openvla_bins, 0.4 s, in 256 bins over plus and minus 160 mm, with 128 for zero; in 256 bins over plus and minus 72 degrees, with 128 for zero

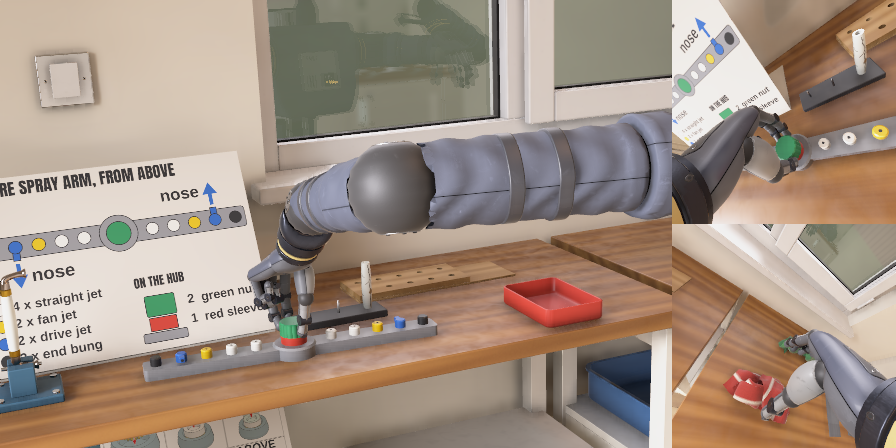R 676 -149 1513, 6 97 24, -18 -23 96, 96, tips 15 -12 123, 21 106 124, 4 106 125, -13 107 122, -28 104 102. L -63 145 1362, 6 97 25, 55 18 -81, 31, tips 17 -23 124, 24 -69 125, 6 -68 125, -10 -43 56, -22 -42 51. Base. Camera 1314, -6 -97 -24

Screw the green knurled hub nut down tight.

128 128 128 128 128 128 255 128 128 128 128 128 128 128 128 128 128 128 128 128 128 128 128 123 126 127 120 126 44 127 143 137 129 120 131 128 121 131 128 128 128 128 128 128 128 128 128
